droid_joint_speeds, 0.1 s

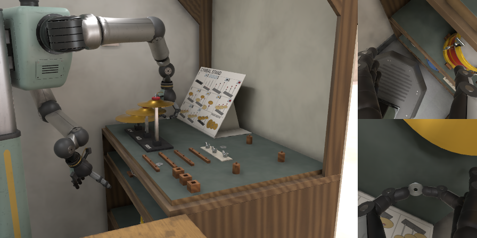R joints 95 4 -123 60 -63 21 39, 635 -69 855, 0 0 -100, -34 94 0, 19, tips 0 -21 129, 23 89 140, 0 15 131, -23 91 139. L joints 16 -4 -95 82 -69 -107 -84, 208 -81 650, 53 15 -83, 37 -93 6, 126, tips 0 76 145, 23 -74 147, 0 -74 147, -23 -74 147. Torso joints 741. Base. Camera -443 -1301 1254, 66 71 -24, 73 -69 -1

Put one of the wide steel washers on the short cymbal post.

[0.33, 0.04, 0.13, 0.16, -0.28, 0.17, -0.08, 0.97, 0.000, 0.000, 0.000, 0.000, -0.011, 0.008, 0.000, 0.000, 0.000, 0.000, 0.000, 0.000, 0.00, 0.00, 0.00, 0.00, 0.00, 0.00, 0.00, 0.00, 0.000, 0.000, 0.000, 0.000, 0.000, 0.000, 0.000, 0.000, 0.000, 0.000, 0.000, 0.000, 0.000, 0.000, 0.000, 0.00]
